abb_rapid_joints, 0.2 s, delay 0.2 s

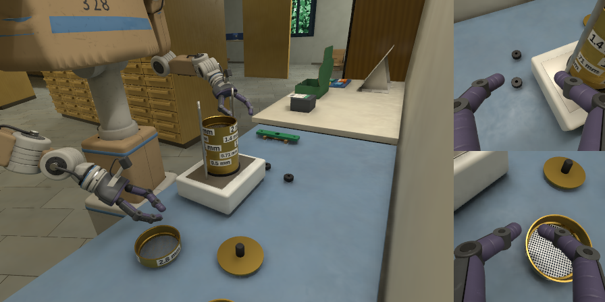R joints -22 33 -43 97 23 -12 107, 285 -232 74, 75 24 -61, 36 -93 8, 18, tips 0 -17 146, 0 17 146. L joints -13 19 -7 112 -35 -32 110, 387 164 197, 66 -49 -57, -60 -80 0, 58, tips 0 37 146, 0 -37 147. Torso joints 667. Base. Camera 617 -617 461, -31 84 -44, 95 32 -6
T_ROB_R: MoveAbsJ [-22.2,33.3,-43.3,96.9,23.1,-12.3,106.7], vmax, fine, tool0;
T_ROB_R: g_MoveTo 18.1;
T_ROB_R: Set_thumb [0.0,-17.4,145.9];
T_ROB_R: Set_index [0.0,17.3,146.2];
T_ROB_L: MoveAbsJ [-12.8,18.5,-7.2,111.8,-35.3,-31.6,110.1], vmax, fine, tool0;
T_ROB_L: g_MoveTo 57.9;
T_ROB_L: Set_thumb [0.0,37.3,146.0];
T_ROB_L: Set_index [0.0,-37.2,146.9];
Set_torso [666.8];
Set_base [0.0,0.0,0.0];

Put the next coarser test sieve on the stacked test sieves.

T_ROB_R: g_MoveTo 17.8;
T_ROB_R: Set_thumb [0.0,-16.6,145.9];
T_ROB_L: MoveAbsJ [-11.8,17.9,-5.4,107.0,-32.3,-29.6,108.4], vmax, fine, tool0;
T_ROB_L: g_MoveTo 58.2;
T_ROB_L: Set_thumb [0.0,37.1,146.0];
T_ROB_L: Set_index [0.0,-37.4,146.9];
Set_base [0.0,-0.2,0.0];
